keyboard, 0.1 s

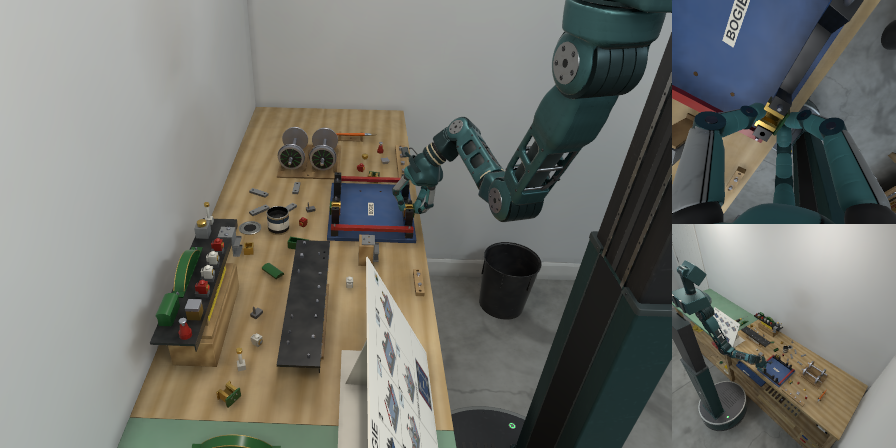R 220 786 1186, -10 99 6, 99 10 -2, 18, tips 0 -33 152, 8 5 150, -8 5 149. Base. Camera 854, 1 58 82, 100 -1 0

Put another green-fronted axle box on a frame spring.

> z16 thumb 0 -6 1 index 13 7 3 middle -12 7 2
